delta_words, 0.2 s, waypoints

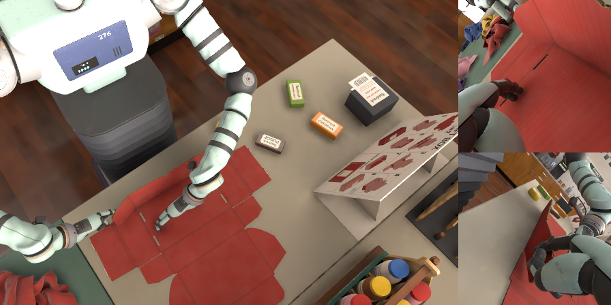R -347 1090 301, 20 97 13, 82 -24 52, 0, tips 28 66 79, 24 92 102, 5 33 54. L -140 1126 343, -2 100 -3, 81 3 58, 81, tips 13 32 88, 18 -110 90, 4 -111 91. Base. Camera 1123, 1 90 44, 100 -1 0

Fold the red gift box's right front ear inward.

R right 30 up 2 near 10 tipaway 0t500500500i500500500m500500500 L right 1 down 15 away 1 tipaway 1 tipright 1t500490508i500500500m500517508 B500500500
